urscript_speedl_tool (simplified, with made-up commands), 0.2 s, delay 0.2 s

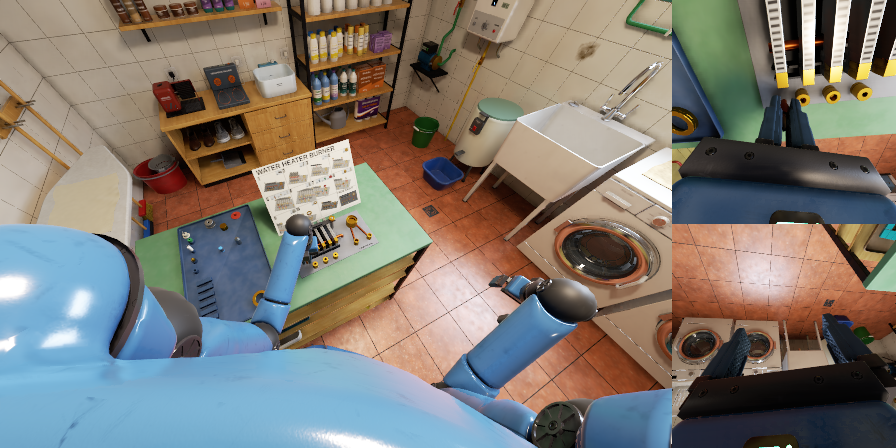R 481 611 185, 30 90 30, -70 0 71, 94. L -112 774 371, -1 100 0, 99 1 17, 12. Base. Camera 1718, 0 82 57, 100 0 0

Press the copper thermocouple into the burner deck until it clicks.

right: speedl(in_tool([0.000, 0.000, 0.000, 0.00, 0.00, 0.00]), a=5)
right: rq_move(0)
left: speedl(in_tool([-0.002, 0.020, 0.003, -0.01, 0.00, 0.02]), a=5)
left: rq_move(255)
set_base([0.000, 0.000, 0.00])
